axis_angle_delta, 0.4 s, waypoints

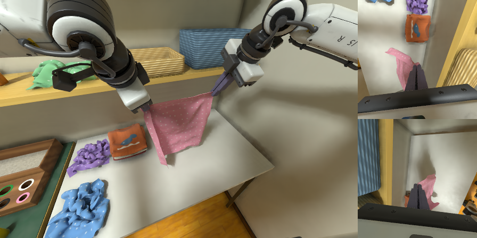R 533 -239 1161, 48 14 -86, -86 -13 -50, 2. L 496 24 1157, 55 -11 -83, 79 39 47, 3. Base. Head -12 40. Camera 153 -18 1377, 75 -16 -64, -21 -98 0

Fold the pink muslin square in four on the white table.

right position: -0.1 0.0 -0.1; gripper: 0.2
left position: -0.1 0.0 0.1; rotation: -0.29 0.95 0.07 0.4; gripper: 0.5
base: 0.0 0.0 0.0
